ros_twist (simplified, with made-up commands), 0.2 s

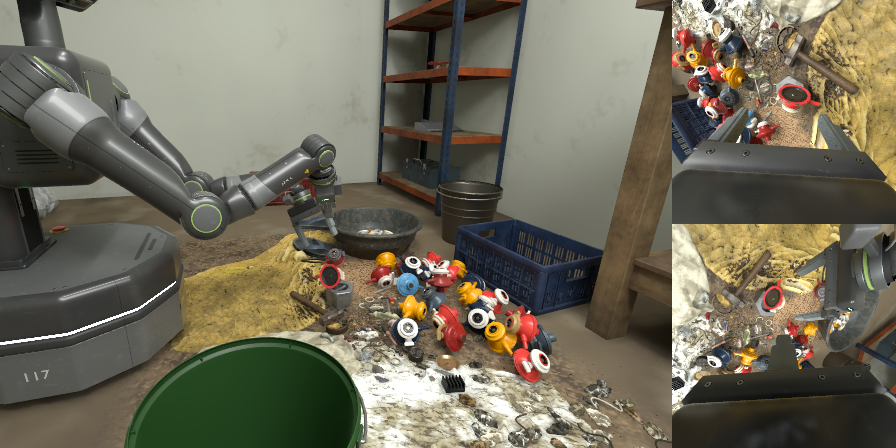R 665 -82 333, 26 44 -86, 16 86 49, 0. L 667 37 219, 34 -33 -88, -68 55 -48, 101. Camera 399 -1022 625, 28 91 -31, 96 -29 1

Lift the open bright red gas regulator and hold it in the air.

right_twist: {linear: {x: 0.003, y: -0.001, z: -0.087}, angular: {x: 0.00, y: 0.00, z: 0.00}}
right_gripper: {position: 0.000}
left_twist: {linear: {x: 0.001, y: 0.000, z: -0.088}, angular: {x: 0.00, y: 0.00, z: 0.00}}
left_gripper: {position: 0.101}
